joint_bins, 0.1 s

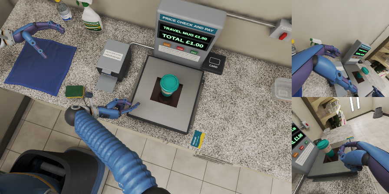R joints -16 140 40 139 -106 100 30, 602 -314 195, 87 -17 -47, -28 -95 -16, 0, tips 35 90 107, 30 118 142, 6 30 67, -8 29 61. L joints 88 38 -41 113 77 -58 96, 689 7 364, -6 -95 -29, -100 6 2, 116, tips 15 27 139, 23 -111 142, 6 -111 142, -11 -111 137. Torso joints 223. Camera 366 -502 1124, 27 9 -96, 31 -95 0

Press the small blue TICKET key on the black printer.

122 132 138 126 132 126 137 0 128 128 128 128 128 128 128 128 128 128 128 128 128 128 128 128 128 128 128 255 128 128 128 128 128 128 128 128 128 128 128 128 128
